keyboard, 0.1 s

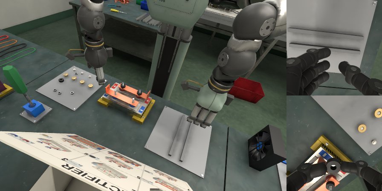R -131 406 464, 0 100 1, -40 -1 92, 18, tips 0 -20 129, 23 92 138, 0 16 130, -23 93 136. L 240 398 303, -1 100 1, 40 0 92, 13, tips 0 16 145, 23 -15 146, 0 -15 147, -23 -15 147. Base. Camera 517, 9 72 69, 99 -12 0

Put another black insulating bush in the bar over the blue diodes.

R> d19 f2 s8 e1 x15
